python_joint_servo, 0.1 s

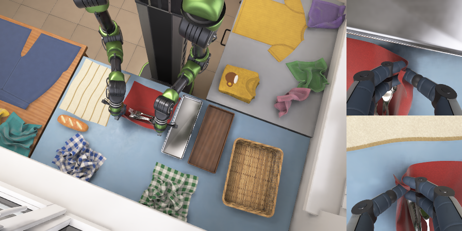R joints -32 -12 123 -20 -76 -150, 398 -68 42, 0 0 -100, -100 0 0, 0, tips 0 -5 142, 12 6 145, -12 6 145. L joints -12 -18 129 -12 -72 -162, 396 178 48, -1 0 -100, 99 11 -1, 0, tips 0 5 142, 12 -6 145, -12 -7 145. Torso joints 586. Base. Camera 583 305 1268, -22 -8 -97, -36 93 1
right.servo_j([-0.554, -0.216, 2.141, -0.353, -1.322, -2.610])
right.gripper.move(0.000)
right.move_thumb(0.000, -0.005, 0.142)
right.move_index(0.012, 0.006, 0.145)
right.move_middle(-0.012, 0.006, 0.145)
left.servo_j([-0.204, -0.322, 2.243, -0.211, -1.259, -2.833])
left.gripper.move(0.000)
left.move_thumb(0.000, 0.005, 0.142)
left.move_index(0.012, -0.006, 0.145)
left.move_middle(-0.012, -0.007, 0.145)
torso.move(0.586)
base.move(0.000, 0.000, 0.000)

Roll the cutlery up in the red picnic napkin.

right.servo_j([-0.565, -0.233, 2.163, -0.359, -1.331, -2.602])
right.move_thumb(0.000, 0.004, 0.138)
right.move_index(0.012, -0.002, 0.141)
right.move_middle(-0.012, -0.002, 0.142)
left.servo_j([-0.210, -0.342, 2.268, -0.214, -1.266, -2.827])
left.move_thumb(0.000, -0.004, 0.138)
left.move_index(0.012, 0.001, 0.141)
left.move_middle(-0.012, 0.001, 0.142)
